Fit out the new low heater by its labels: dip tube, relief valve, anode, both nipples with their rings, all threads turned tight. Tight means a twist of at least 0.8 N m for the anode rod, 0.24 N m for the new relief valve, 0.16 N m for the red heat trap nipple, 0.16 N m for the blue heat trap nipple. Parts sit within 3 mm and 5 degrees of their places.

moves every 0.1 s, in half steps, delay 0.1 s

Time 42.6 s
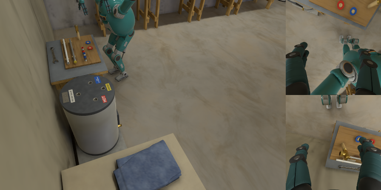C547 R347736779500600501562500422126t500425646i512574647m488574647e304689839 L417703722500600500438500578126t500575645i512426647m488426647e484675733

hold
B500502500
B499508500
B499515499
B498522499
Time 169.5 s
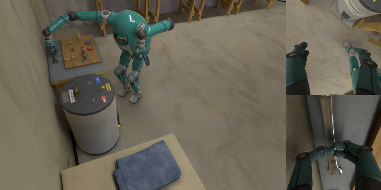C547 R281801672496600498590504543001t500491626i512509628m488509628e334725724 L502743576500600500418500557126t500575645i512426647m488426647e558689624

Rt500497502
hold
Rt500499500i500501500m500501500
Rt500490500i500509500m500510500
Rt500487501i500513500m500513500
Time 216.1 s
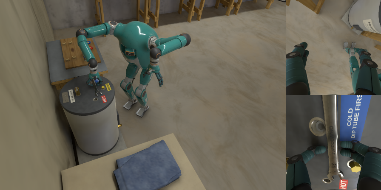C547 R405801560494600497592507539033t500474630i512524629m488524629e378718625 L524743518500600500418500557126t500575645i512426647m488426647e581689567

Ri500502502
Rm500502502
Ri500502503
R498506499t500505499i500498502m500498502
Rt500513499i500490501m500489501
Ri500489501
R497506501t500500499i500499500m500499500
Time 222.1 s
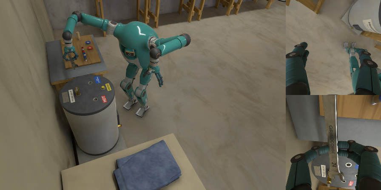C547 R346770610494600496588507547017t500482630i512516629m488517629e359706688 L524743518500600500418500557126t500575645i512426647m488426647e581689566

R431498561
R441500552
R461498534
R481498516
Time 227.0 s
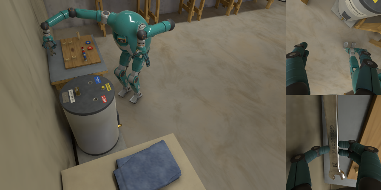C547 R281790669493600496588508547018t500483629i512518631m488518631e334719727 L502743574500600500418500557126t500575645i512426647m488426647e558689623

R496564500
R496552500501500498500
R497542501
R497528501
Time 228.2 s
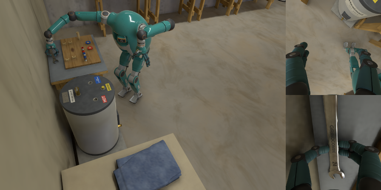C547 R281805669492600495588510547021t500482629i512520631m488520631e333725725 L502743574500600500418500557126t500575645i512426647m488426647e558689623

Rt500489501i500506500m500506500
Rt500488501i500504500m500503500
Rt500488501
Rt500490501
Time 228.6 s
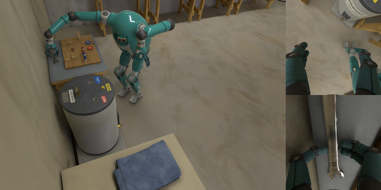C547 R281806670492600496588509547032t500476629i512525631m488525631e333726726 L503743574500600500418500557126t500575645i512426647m488426647e558689623

R493496497t500491500
Rt500492500
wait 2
R491488496
R491476496
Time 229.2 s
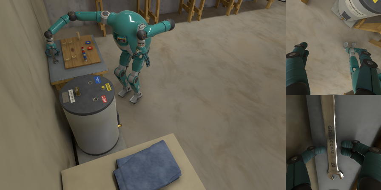C547 R281806670492600496588509547035t500473629i512525631m488525631e333726726 L502743574500600500418500557126t500575645i512426647m488426647e558689623

R491452496
R491426496
R491410496
R491404496t500495500e505460498
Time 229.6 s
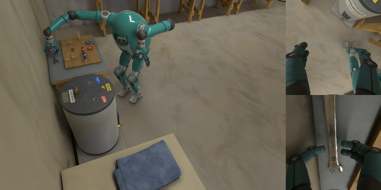C547 R282793670493600496588508548035t500473629i512525631m488525631e333721728 L502743574500600500418500557126t500575645i512426647m488426647e558689623

R491404496e509462495
R492404499500504500500e507464494
R495406502501510498500e509468495
R502410505499516497500e507464498
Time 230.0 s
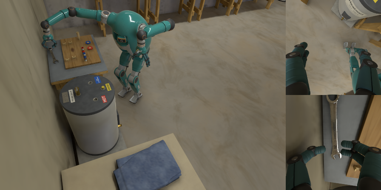C547 R281776670492600496588509546035t500473629i512525631m488525631e335712728 L502743574500600500418500557126t500575645i512426647m488426647e558689623

R524432520500520496500e506466528
R554456537500522494500t500498500e504478566
R580478553502524494500t500503500e506484593
R597492564503524493500t500505500
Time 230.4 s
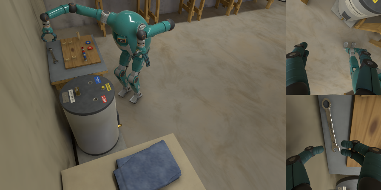C547 R289763675494600497594507533039t500469629i512525631m488525631e336707741 L502743574500600500418500557126t500575645i512426647m488426647e558689623

R605498567501524492500
R605500566501524492500
R597500560503522493500
R584500553502520494500
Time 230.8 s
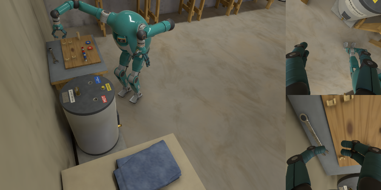C547 R314763691498600499599502513035t500473629i512525631m488525631e340707762 L502743574500600500418500557126t500575645i512426647m488426647e558689623

R557500536501516496500
R531500519501510496500
R512502507
hold
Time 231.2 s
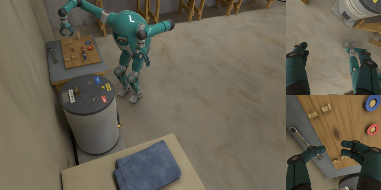C547 R323763696499600500600501505035t500473629i512525631m488525631e343708768 L502743574500600500418500557126t500575645i512426647m488426647e558689623

hold
hold
B501501499
B502505497
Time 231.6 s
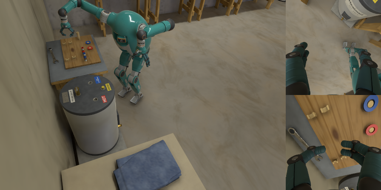C547 R323763696500600500600500505035t500473629i512525631m488525631e343708768 L502743574500600500418500557126t500575645i512426647m488426647e558689622

B505510495
B508515492
B510519489
B512523487
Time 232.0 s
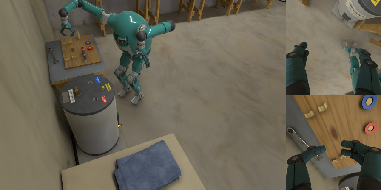C547 R326763693500600500600500502035t500473629i512525631m488525631e347708765 L502743566500600500419500559126t500575645i512426647m488426647e559689615

B514528485
B516531483
B518533481
B518534480
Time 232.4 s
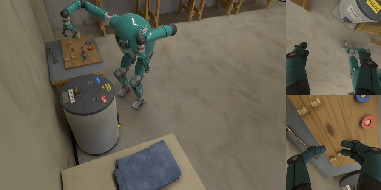C547 R331763688500600500600500497035t500473629i512525631m488525631e357708759 L501743552500600500422500563126t500575645i512426647m488426647e561689597

B519535480
B519535480
B519535480
B518535481
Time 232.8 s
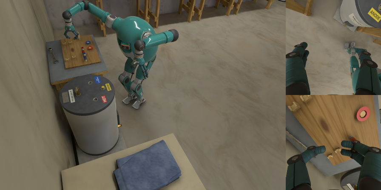C547 R338763680500600500600500490035t500473629i512525631m488525631e367708750 L498743533500600500427500568126t500575645i512426647m488426647e561689576

B517532482
B515529483
B514526485
R499500502 B512523487
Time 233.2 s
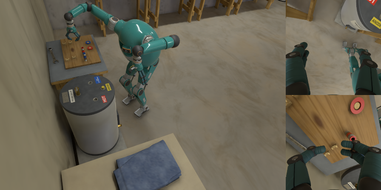C547 R342763675500600500599500486035t500473629i512525631m488525631e376708742 L495743521500600500430500571126t500575645i512426647m488426647e560689558

B510519489
B507514492
B504509495
hold
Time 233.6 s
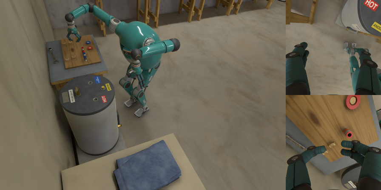C547 R345763672500600500599500483035t500473629i512525631m488525631e380708738 L494743513500600500432500573126t500575645i512426647m488426647e559689549

B501502499
B502505498
B503511495
B504516492
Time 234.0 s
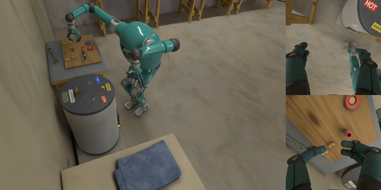C547 R346763671500600500598500482035t500473629i512525631m488525631e382708737 L493743511500600500432500574126t500575645i512426647m488426647e559689547

B505520490
B507523489
B508527488
B509530486
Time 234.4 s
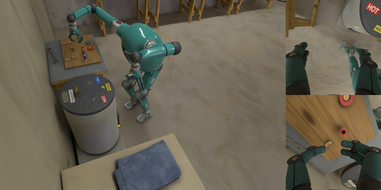C547 R351763667500600500598500479035t500473629i512525631m488525631e389708731 L493743503500600500435500576126t500575645i512426647m488426647e560689535

B509532484
B509534483
B510536483
B511537483
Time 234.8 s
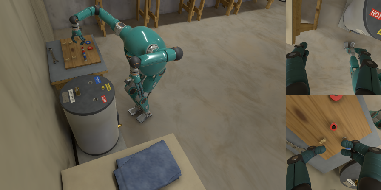C547 R359763660500600500596500474035t500473629i512525631m488525631e400708723 L492743487500600500439500579126t500575645i512426647m488426647e561689519

B511536483
B510536482
B509535483
B509533484
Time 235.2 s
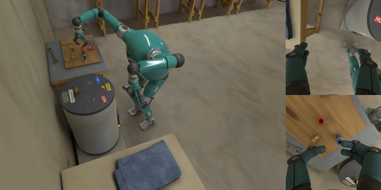C547 R367763652500600500595500469035t500473629i512525631m488525631e410708713 L490743473500600500443500583126t500575645i512426647m488426647e560689501

B509531485
B508528486
B507525488
B506521490
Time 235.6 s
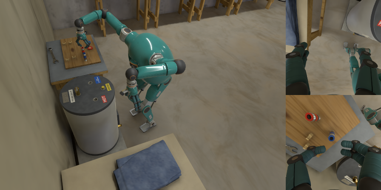C547 R372763646500600500594500465035t500473629i512525631m488525631e419708705 L488743462500600500447500585126t500575645i512426647m488426647e559689486

B505517492
B504513494
B502509496
hold
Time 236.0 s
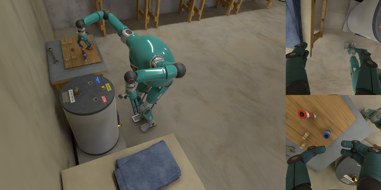C547 R374763644500600500593500463035t500473629i512525631m488525631e422708701 L487743457500600500448500586126t500575645i512426647m488426647e558689479

hold
hold
hold
hold
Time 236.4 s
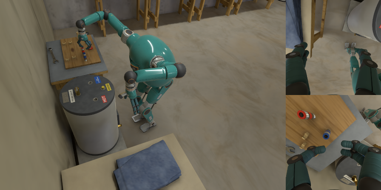C547 R374763644500600500593500463035t500473629i512525631m488525631e422708701 L487743458500600500448500586126t500575645i512426647m488426647e558689479

hold
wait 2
Rt500497505i500504504m500504504
Rt500486512i500517512m500517512
Rt500468517i500535516m500535516
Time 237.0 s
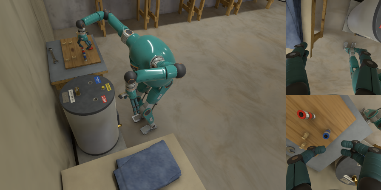C547 R374763644500600500593500463038t500472632i512527633m488527633e422708701 L487743458500600500448500586126t500575645i512426647m488426647e558689479

Rt500461512i500538512m500538512
Rt500465504i500532504m500532504
hold
Ri500508499m500508499
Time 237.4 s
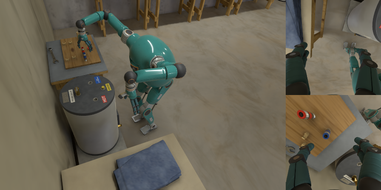C547 R374763644500600500593500463126t500428646i512572647m488571647e422708701 L487743458500600500448500586126t500575645i512426647m488426647e558689479

hold
Rt500502500i500498500m500498500
R494500504t500511500i500488500m500489500
R490500509t500512500m500488500
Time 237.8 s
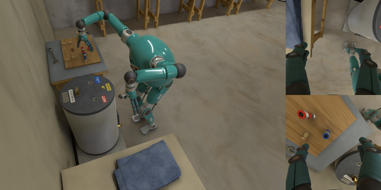C547 R374763644500600500593500463124t500429646i512570647m488570647e422708701 L487743458500600500448500586126t500575645i512426647m488426647e558689479

R480500518t500511499i500489499m500489499
R471500525t500508499i500490499m500490499
R476506518t500506500i500489500m500489500
R487512510t500505500i500488500m500488500
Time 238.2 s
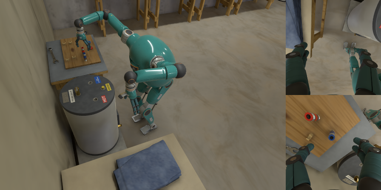C547 R369763648500600500593500463097t500441645i512556646m488555646e422708701 L487743458500600500448500586126t500575645i512426647m488426647e559689479

R494518504t500505500i500487500m500487500
R499522502t500507500i500488500m500488500
R500526500t500508500i500488500m500488500
R500526500t500509500i500488500m500488500
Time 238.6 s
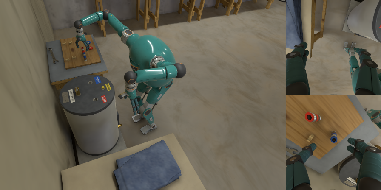C547 R368769649500600500593500463072t500450646i512540647m488539647e422709701 L487743458500600500448500586126t500575645i512426647m488426647e559689479

R501526498t500509500i500488500m500488500
R501526498t500509500i500488500m500488500
R500526500t500509500i500495500m500495500
R500526500t500511500i500495500m500495500
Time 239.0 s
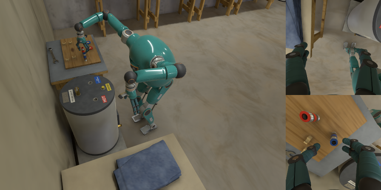C547 R368775649500600500593500463051t500460646i512529647m488528647e422709701 L487743458500600500448500586126t500575645i512426647m488426647e559689479

R500524500t500512500
R500524500t500502500i500498500m500498500
R500524500t500510498i500491498m500491498
R500522500t500505500i500499500m500499500
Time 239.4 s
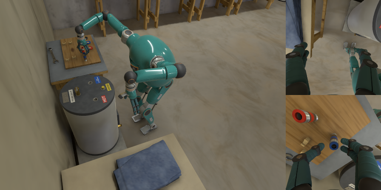C547 R368780649500600500593500463036t500470645i512523646m488523646e421710701 L487743458500600500448500586126t500575645i512426647m488426647e559689479

R500516500t500510498i500494499m500494499
Rt500501501i500503501m500504501
R500502500
Rt500500501i500499501m500499501
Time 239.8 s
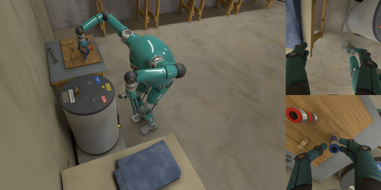C547 R368782649500600500593500463033t500474645i512524646m488524646e421710700 L487743458500600500448500586126t500575645i512426647m488426647e558689479

Rt500510500i500489500m500488500
Rt500512500i500488500m500488500
Rt500502499i500498499m500498499
Rt500510496i500493497m500492497
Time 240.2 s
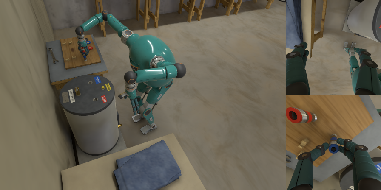C547 R368782649500600500593500463021t500480646i512516646m488518647e421710700 L487743458500600500448500586126t500575645i512426647m488426647e559689479

Rt500521490i500486493m500483492
Rt500519492i500486495m500484494
Rm500484494
Rt500518492i500488495m500482493
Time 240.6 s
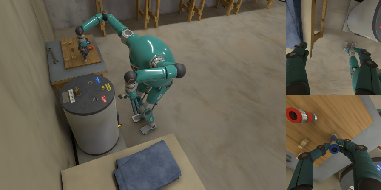C547 R368782649500600500593500463015t500483644i512514645m488517646e421710700 L487743458500600500448500586126t500575645i512426647m488426647e558689479

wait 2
R500482500
R502464494
R507454477500496500500
R514454454500490500500
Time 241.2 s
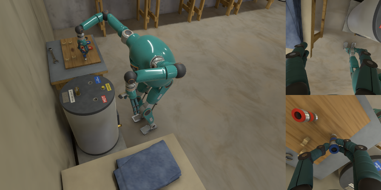C547 R369775647500600500593500464015t500483644i512513645m488517646e421709700 L487743458500600500448500586126t500575645i512426647m488426647e558689479

R521470425500470500500t500520491i500487495m500481492
R528488402500446500500t500523489i500485494m500479491
R533498390500430500500t500525487i500483493m500477490e454490443
R536500387500426500500t500526486i500482492m500476489e453486434
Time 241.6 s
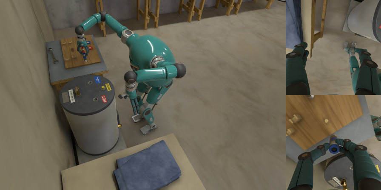C547 R375772627500600500600500500015t500483644i512513645m488517646e413708691 L487743458500600500448500586126t500575645i512426647m488426647e558689479

R537498386500424500500e453488428
R537500386500420500500m500475489e453492417
R535500385500420500500
R534500387500422500500
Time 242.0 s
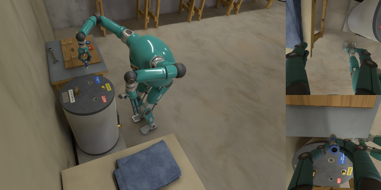C547 R383772601500600501582500557014t500484644i512513645m488517646e403706673 L487743458500600500448500586126t500575645i512426647m488426647e558689479

R534500389498424499500
R533504390498424499500e475498400
R532520397500430500500
R529532410499442502500
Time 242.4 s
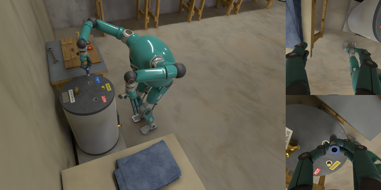C547 R391775575500600501534499594014t500484644i512513645m488517646e396706651 L487743458500600500448500586126t500575645i512426647m488426647e558689479

R518526443497464501500
R507508473498486499500
R502500490
R501500496500500500500
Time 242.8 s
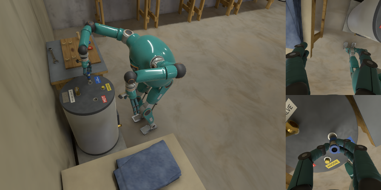C547 R393777569500600500523500597014t500484644i512513645m488517646e395709643 L487743458500600500448500586126t500575645i512426647m488426647e558689479

hold
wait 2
R503502499
R504506495
R506512496
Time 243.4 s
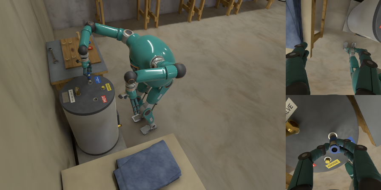C547 R393777569500600500523500597014t500484644i512513645m488517646e395709642 L487743458500600500448500586126t500575645i512426647m488426647e559689479

R504516495
R503518497
R501518498
R500518500
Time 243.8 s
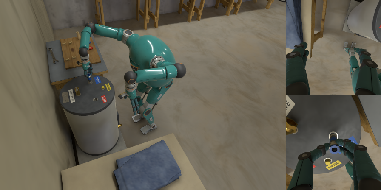C547 R394781568500600500523500597014t500484644i512513645m488517646e395711642 L487743458500600500448500586126t500575645i512426647m488426647e558689479

R500518500
R500512500t500525487m500474488
R500504500
R506504502t500527486i500482492m500477490
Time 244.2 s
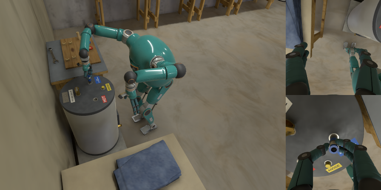C547 R393784567500600500523500597014t500483644i512513645m488517646e394712641 L487743458500600500448500586126t500575645i512426647m488426647e558689479

hold
hold
R502504501500548500500e503490499
R501504498500596500500
R501504498498614499500
